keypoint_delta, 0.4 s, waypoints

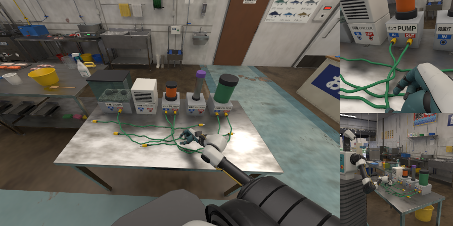R 76 591 382, -69 73 0, -1 0 100, 15, tips 15 26 124, 15 68 125, 6 44 74, -10 40 66, -21 39 59. Base. Head -24 42. Camera 659, 1 69 72, 100 -1 0

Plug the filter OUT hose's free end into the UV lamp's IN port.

R500500500500501505500501496t500500500i500500500m500500500r500500499l500500500 B533591532 E500500
